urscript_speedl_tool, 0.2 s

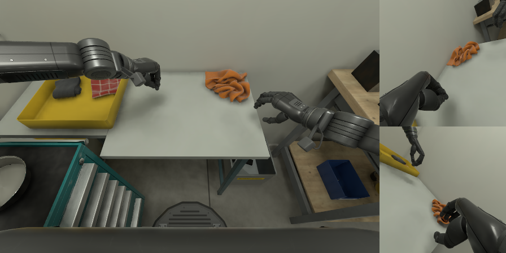R 251 437 352, -28 87 41, -49 -50 72, 38, tips 15 20 124, 21 73 125, 4 74 125, -12 73 122, -27 76 110. L -120 396 435, 10 98 14, -57 17 -80, 0, tips 12 -51 121, 19 -47 124, 3 -52 125, -12 -51 122, -28 -53 109. Base. Head 0 55. Camera 528, 0 83 56, 100 0 0

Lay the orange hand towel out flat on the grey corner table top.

speedl(in_tool([-0.030, 0.051, 0.043, -0.12, -0.27, 0.18]), a=5) # right
rq_move(176) # right
set_thumb([0.000, 0.012, 0.000]) # right
set_index([0.000, -0.006, 0.000]) # right
set_middle([0.000, -0.013, 0.000]) # right
set_ring([0.000, -0.013, 0.000]) # right
set_little([0.000, -0.020, 0.000]) # right
speedl(in_tool([0.000, 0.000, -0.002, 0.00, 0.00, 0.00]), a=5) # left
rq_move(255) # left
set_thumb([0.000, 0.000, 0.000]) # left
set_index([0.000, 0.000, 0.000]) # left
set_middle([0.000, 0.000, 0.000]) # left
set_ring([0.000, 0.000, 0.000]) # left
set_little([0.000, 0.000, 0.000]) # left
set_base([0.000, 0.000, 0.00])
set_head([0.00, 0.00])
